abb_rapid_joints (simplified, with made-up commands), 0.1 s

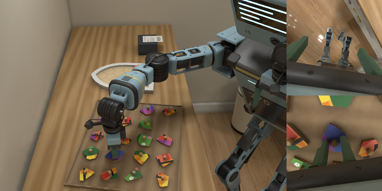R joints 122 26 -90 49 -90 89 56, 683 -284 32, 0 0 -100, -55 -84 0, 27. L joints 139 27 -60 114 -58 115 -81, 350 107 289, 0 0 -100, 0 -100 0, 110. Torso joints 333. Base. Camera 1142 413 915, -52 -61 -60, -75 66 -1
T_ROB_R: MoveAbsJ [121.9,26.4,-90.4,48.9,-89.8,89.5,55.6], v10, fine, tool0;
T_ROB_R: g_MoveTo 26.9;
T_ROB_L: MoveAbsJ [139.3,26.7,-60.2,114.0,-57.7,115.5,-80.9], v10, fine, tool0;
T_ROB_L: g_MoveTo 110.0;
Set_torso [332.7];
Set_base [0.0,0.0,0.0];

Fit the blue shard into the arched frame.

T_ROB_R: g_MoveTo 6.9;
Set_base [0.1,0.0,0.0];
